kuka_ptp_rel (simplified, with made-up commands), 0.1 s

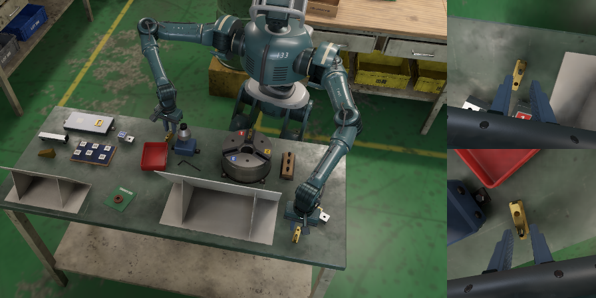R joints 103 69 -124 118 -97 68 47, 376 -317 39, 1 0 -100, 3 -100 0, 25. L joints 94 32 -115 45 109 -77 20, 611 344 75, -1 -1 -100, 16 -99 1, 26. Torso joints 386. Base. Camera 1385 431 1326, -59 -29 -75, -45 90 1

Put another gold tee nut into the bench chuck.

R: PTP_REL {A1 -0.07, A2 -0.10, A3 -0.01, A4 -0.08, A5 0.02, A6 -0.06, A7 0.01}
R: GRIP(0.4)
